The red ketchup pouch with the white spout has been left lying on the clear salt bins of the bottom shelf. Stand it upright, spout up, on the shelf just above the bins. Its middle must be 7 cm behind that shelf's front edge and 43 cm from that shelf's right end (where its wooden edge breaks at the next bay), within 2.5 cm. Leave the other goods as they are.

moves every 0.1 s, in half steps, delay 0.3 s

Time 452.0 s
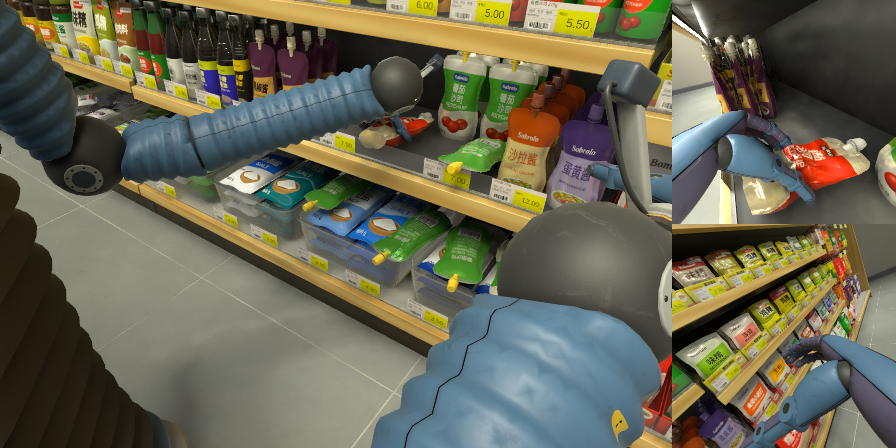C535 R575551336532526591594500467116t515473639i523611642m506611642r489611637e452567210 L527605485536579549572509431046t515502644i523441642m506440642r490435638e408579407

L489480510516500479500
L490478513516500479500
L491480516516500479500
L494480522517500477500
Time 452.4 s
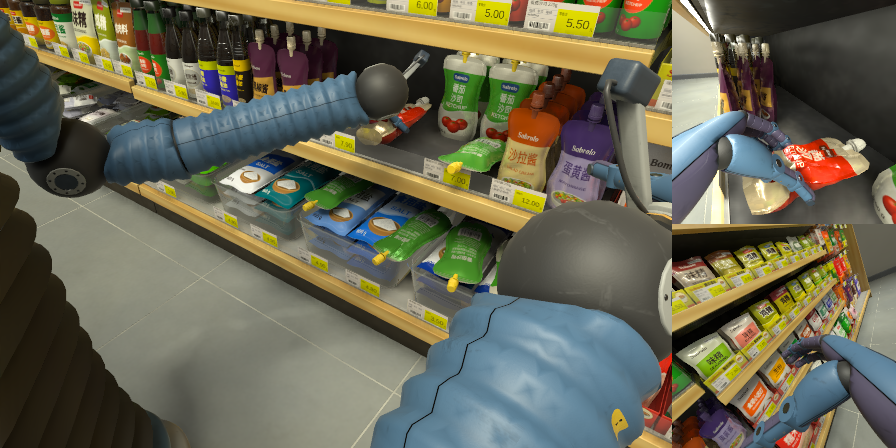C535 R575551336532526591594500467116t515473639i523611642m506611642r489611637e452567210 L526601487547567558574507433046t515502644i523442642m506440642r490436638e401580408

L496482527517500477500
L500480533518500480500
L504480535518498480500
L505482537518498480500e500494524
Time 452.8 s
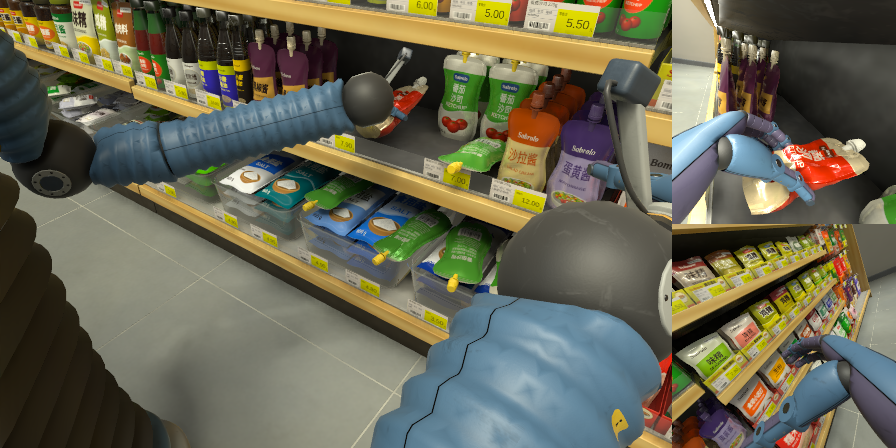C535 R575551336532526591594500467116t515473639i523611642m506611642r489611637e452567210 L525597492556552565574503433046t515502644i523442642m506440642r490436638e396580410

L506482540516500479500
L507482543516500479500
L509482539516498479500
L506486529514498484500
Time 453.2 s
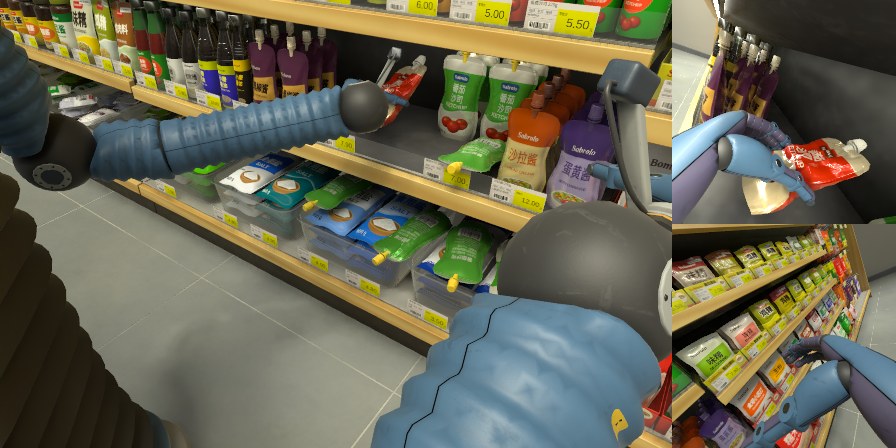C535 R575551336532526591594500467116t515473639i523611642m506611642r489611637e452567210 L527593501562534571575501434046t514502644i523442642m506440642r490436638e395579414

L504488520509500491500
L500490509504500495500
hold
hold
